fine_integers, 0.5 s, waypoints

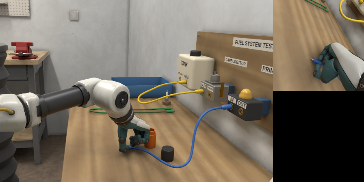R 402 -289 0, -1 0 -100, 99 11 -1, 3, tips 18 33 106, 18 61 108, 7 43 74, -10 40 66, -21 39 59. Base. Camera -110 -761 368, 72 64 -25, 67 -74 3
40248,-28913,12,-20905,-23400,88,347,1775,3347,10611,1826,6066,10759,659,4322,7392,-975,4017,6614,-2128,3869,5927,0,0,0

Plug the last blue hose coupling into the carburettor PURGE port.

40247,-28910,13,-20907,-23447,134,0,1872,4489,9946,2064,4788,10113,661,4322,7092,-975,4017,6314,-2028,3869,5727,40,-20,11
